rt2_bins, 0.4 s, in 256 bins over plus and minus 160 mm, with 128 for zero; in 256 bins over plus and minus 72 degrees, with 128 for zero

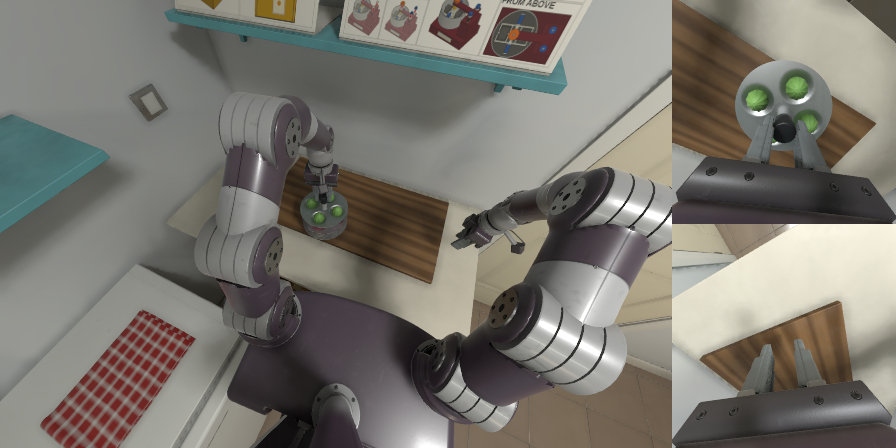R 455 -253 134, 8 19 -98, -94 34 -1, 30. L 452 207 194, -1 0 -100, -22 97 0, 30. Base. Head 18 57. Camera 8 21 770, 51 16 -84, 30 -95 0

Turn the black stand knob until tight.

0 128 128 128 128 128 128 174 128 128 127 128 128 48 255 128 128 128 128 128
